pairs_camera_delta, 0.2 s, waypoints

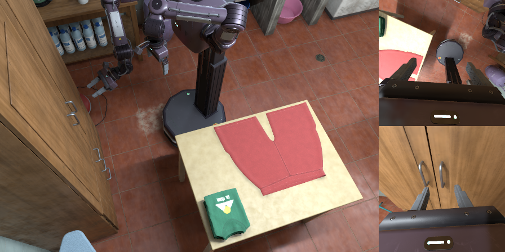R -488 -178 1591, -81 58 6, -52 -77 38, 55. L -139 -276 1380, -3 46 89, -59 -72 35, 110. Base. Camera 2505, 3 -46 -89

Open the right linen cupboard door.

R: position x=-18 y=+21 z=+8 rotation rx=-3.0 ry=-4.4 rz=+2.2 | L: position x=+1 y=-1 z=+0 rotation rx=-0.1 ry=+0.0 rz=+0.0 | base forward=+0 left=+0 turn_left=+0.0
